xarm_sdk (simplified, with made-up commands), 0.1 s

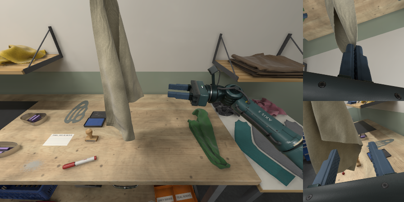R 526 -75 973, 17 99 0, 99 -17 0, 50. L 464 111 1267, 52 2 -85, 44 85 29, 2. Base. Head 0 34. Camera 118 0 1203, 83 0 -56, 0 -100 0
right.set_servo_cartesian([525.7, -75.0, 973.3, -112.9, -89.7, 13.2])
right.set_gripper_position(385)
left.set_servo_cartesian([464.4, 111.2, 1267.0, 161.3, 25.8, 144.0])
left.set_gripper_position(16)
base.move(0.0, 0.0, 0.0)
head.move(0.0, 34.3)

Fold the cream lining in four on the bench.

left.set_gripper_position(0)
base.move(-0.2, 0.0, 0.0)
